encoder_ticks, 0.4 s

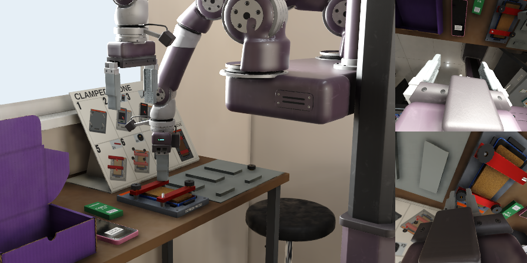R joints -27 71 15 70 0 24 168, 466 15 52, 0 0 -100, -63 78 0, 24. L joints 18 -4 38 118 0 27 -18, 310 270 303, 0 0 -100, 0 -100 0, 94. Torso joints 861. Base. Camera -544 1087 497, 62 -75 -22, -77 -64 0
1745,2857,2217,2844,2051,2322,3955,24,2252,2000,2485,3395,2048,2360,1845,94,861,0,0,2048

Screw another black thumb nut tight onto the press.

1745,2853,2223,2841,2047,2324,3502,35,2252,2000,2485,3395,2048,2360,1845,94,861,0,0,2048
